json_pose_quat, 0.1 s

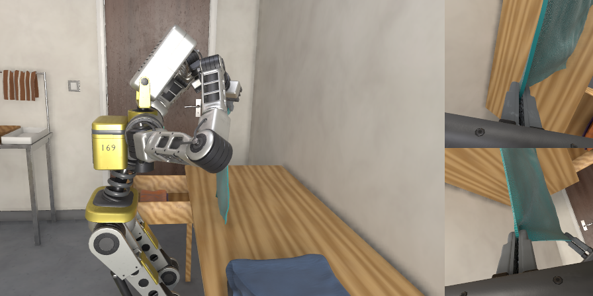R 328 -116 1227, 41 67 -62, -85 53 1, 3. L 335 139 1217, 57 -5 -82, -82 2 -57, 3. Base. Camera 89 -1218 1363, 19 95 -24, 98 -19 5
{"right": {"position": [0.328, -0.116, 1.227], "rotation": [0.381, -0.436, 0.786, 0.216], "gripper": 0.003}, "left": {"position": [0.335, 0.139, 1.217], "rotation": [0.196, -0.663, 0.685, -0.229], "gripper": 0.003}, "base": [0.000, 0.000, 0.000]}

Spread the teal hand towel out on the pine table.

{"right": {"position": [0.318, -0.117, 1.222], "rotation": [0.379, -0.450, 0.778, 0.219], "gripper": 0.000}, "left": {"position": [0.323, 0.142, 1.222], "rotation": [0.215, -0.662, 0.682, -0.224], "gripper": 0.000}}
